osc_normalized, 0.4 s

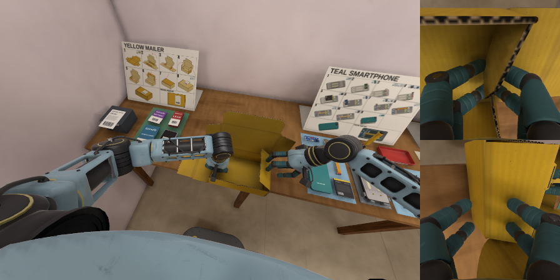R 418 -169 93, 4 50 -86, 1 86 50, 43, tips 18 -30 131, 19 29 131, -19 30 131, -19 -30 132. L 415 55 15, 15 8 -99, 4 100 8, 0, tips 19 3 129, 19 -12 128, -19 -5 127, -19 10 129. Base. Head 12 55. Camera 127 22 629, 56 12 -82, 21 -98 0

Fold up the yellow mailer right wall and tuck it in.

[0.043, 0.103, -0.059, -0.386, -0.238, -0.061, 0.18, 0.000, 0.000, 0.000, 0.000, 0.009, 0.006, 0.000, 0.000, 0.000, 0.000, 0.000, 0.000, 0.000, 0.000, 0.000, 0.000, 0.000, 0.000, 1.00, 0.000, 0.000, 0.000, 0.000, 0.000, 0.000, 0.000, 0.000, 0.000, 0.000, 0.000, 0.000, 0.000, 0.000, 0.000, 0.000, 0.000]
